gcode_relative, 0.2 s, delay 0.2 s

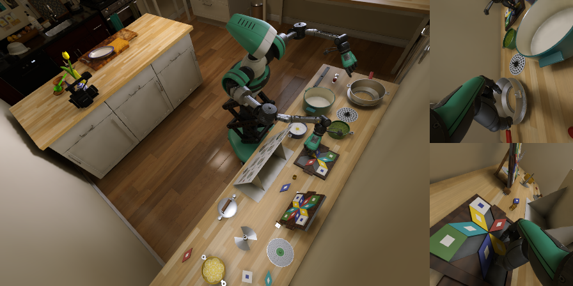R 612 -214 30, 1 -1 -100, 1 -100 1, 19, tips 14 23 124, 15 70 125, 7 45 63, -10 43 56, -22 42 51. L 540 393 176, 38 26 -89, -57 82 0, 39, tips 15 -10 124, 15 -84 125, 6 -43 74, -10 -41 66, -22 -39 59. Base. Camera 745 -976 1260, -47 32 -82, 75 63 -19

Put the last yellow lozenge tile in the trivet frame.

T1 G91 G1 X0.0 Y0.0 Z0.0 A0.0 B0.0 C0.0 S25.6
T1 M100 (thumb) 0.2 -2.3 0.0
T1 M100 (index) 0.2 1.4 0.0
